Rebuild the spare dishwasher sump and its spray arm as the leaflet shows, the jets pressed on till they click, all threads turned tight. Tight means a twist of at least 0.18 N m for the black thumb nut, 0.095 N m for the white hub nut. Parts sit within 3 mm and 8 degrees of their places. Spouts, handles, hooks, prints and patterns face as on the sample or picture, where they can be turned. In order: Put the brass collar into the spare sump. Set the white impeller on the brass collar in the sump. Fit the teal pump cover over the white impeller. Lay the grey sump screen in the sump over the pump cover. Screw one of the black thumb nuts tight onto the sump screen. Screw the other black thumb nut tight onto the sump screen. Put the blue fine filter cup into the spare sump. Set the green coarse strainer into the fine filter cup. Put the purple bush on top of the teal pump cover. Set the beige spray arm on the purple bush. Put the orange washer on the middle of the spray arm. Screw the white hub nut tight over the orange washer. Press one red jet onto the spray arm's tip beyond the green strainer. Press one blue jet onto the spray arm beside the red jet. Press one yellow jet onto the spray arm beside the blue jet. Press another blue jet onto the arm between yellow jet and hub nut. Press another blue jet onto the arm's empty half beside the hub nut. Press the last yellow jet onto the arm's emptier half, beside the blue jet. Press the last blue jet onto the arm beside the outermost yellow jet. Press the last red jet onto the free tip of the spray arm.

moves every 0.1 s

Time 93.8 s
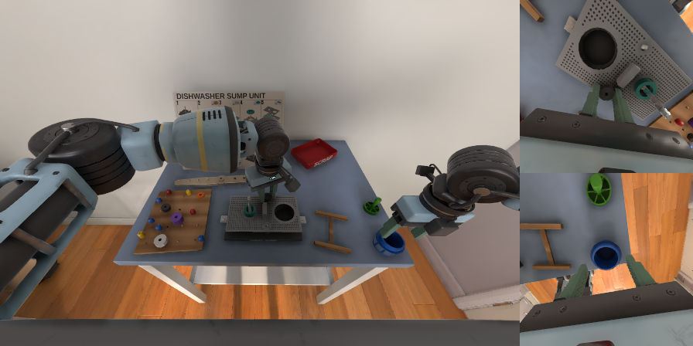C546 R587604297500600501600500498068e642541244 L505609328500600501405500468024e433545302 E500546

L500500499500553501500
L500499499500553501500
L500499499499552501500e501499500
L500499499500552501500
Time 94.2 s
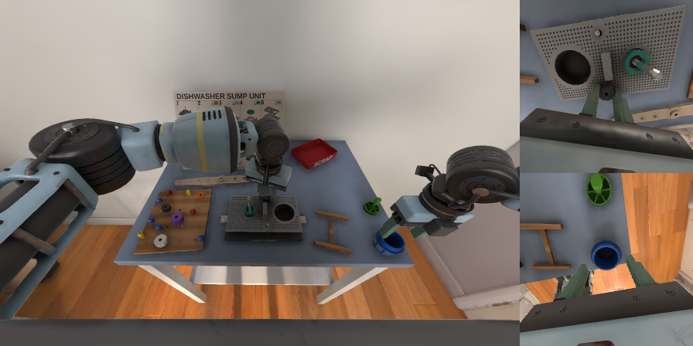C546 R587604297500600501600500498068e642541244 L505610328500600500407500536024e433546302 E500546

L500499499500553501500
L500499499500549501500e501499500
L500499499500531500500
hold
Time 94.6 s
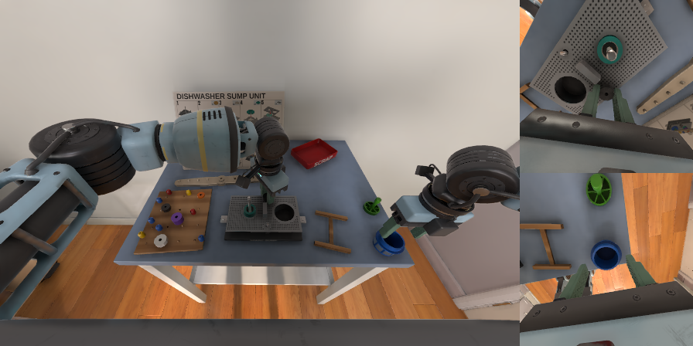C546 R587604297500600501600500498068e642541244 L505610328500600500449500586024e433546302 E500546

hold
hold
L500499499500500500510
L500499499500500500506
hold
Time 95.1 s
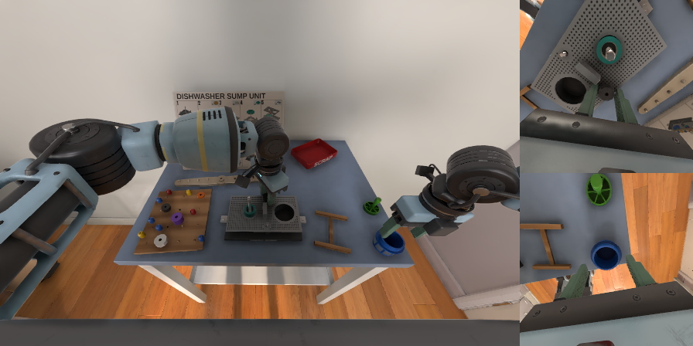C546 R587604297500600501600500498068e642541244 L505610328501600500450500586032e433546302 E500546

hold
L499496501
L500488500
L500487500500488500500
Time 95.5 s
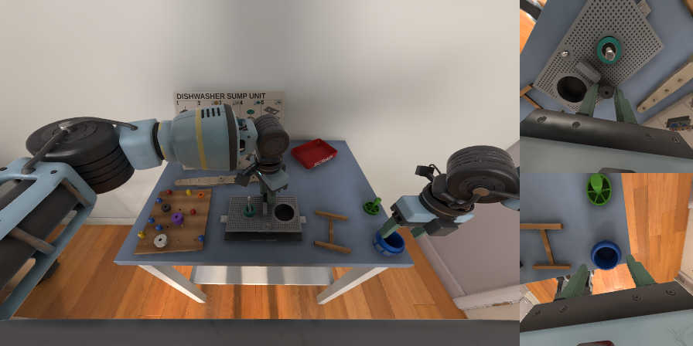C546 R587604297500600501600500498068e642541244 L505607328501600500449500586030e433544302 E500546

L500493500500467500500e501494500
L500499500500452500500e501496500
L500500500500448500500
L500500500500448500500
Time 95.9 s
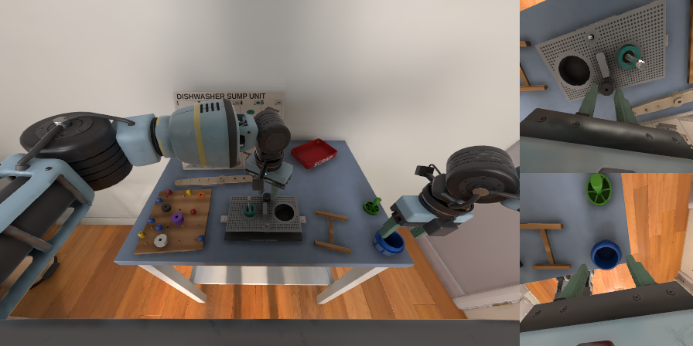C546 R587604297500600501600500498068e642541244 L505605328500600500413500550030e433543302 E500546

L500500500500448500500e500498500
L500500500500447500500
L500500500500447500500
L500500500500448500500e501498500
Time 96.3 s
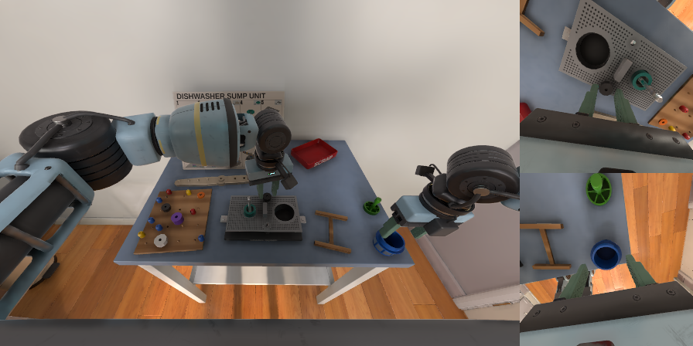C546 R587604297500600501600500498068e642541244 L505605328500600500403500474030e433543302 E500546

L500500500500448500500
L500500500501447500500
L500501500500447500500e501498500
L500500500500448499500
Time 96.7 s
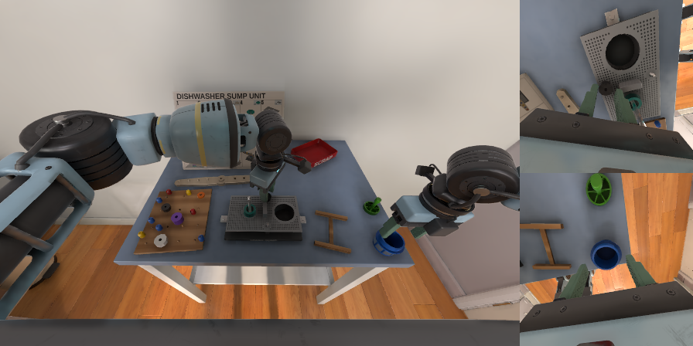C546 R587604297500600501600500498068e642541244 L505605328499600500459500409030e433542302 E500546

L500499500500448500500
L499500500500447500500e501498500
L500500500500447500500
L500500500500448500500
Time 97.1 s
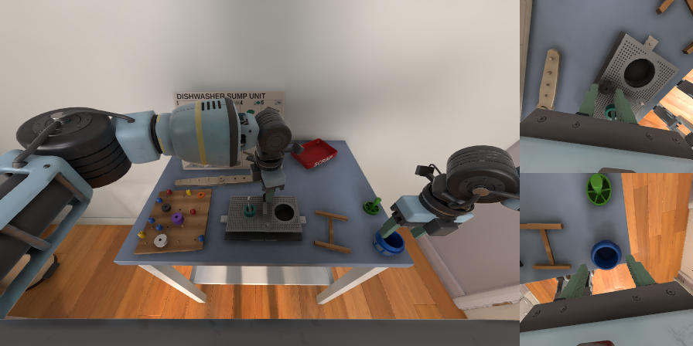C546 R587604297500600501600500498068e642541244 L505605328499600500535500406030e434541302 E500546

L500501500500448500500e500498500
L500500500501447500500
L500500500501447500500
L500499500500448499500e500498500
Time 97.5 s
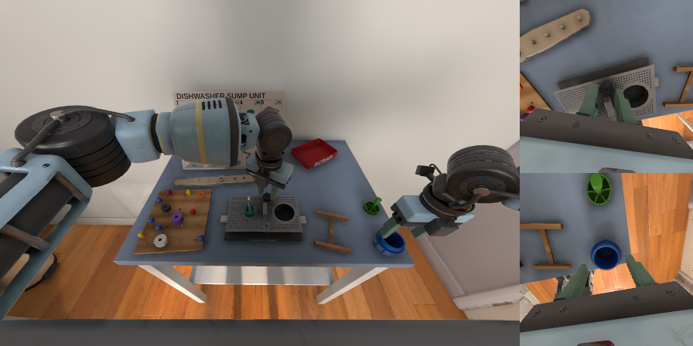C546 R587604297500600501600500498068e642541244 L505605328499600500591501459030e434541302 E500546

L500500500500448499500
L500500500500448500500
L500501499500447500500e501497500
L500504500500459500500
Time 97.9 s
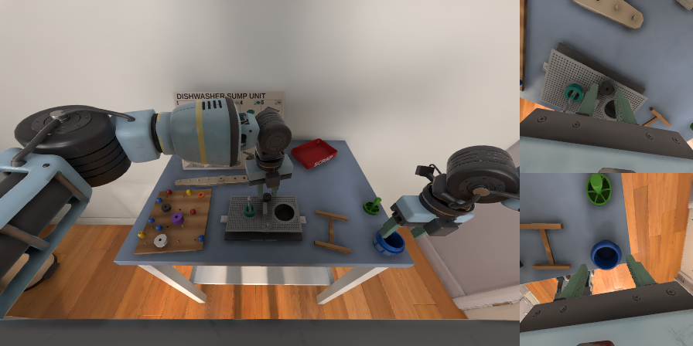C546 R587604297500600501600500498068e642541244 L505605328499600499594501535030e434540302 E500546

L500512500500480500500
L500515500
hold
hold
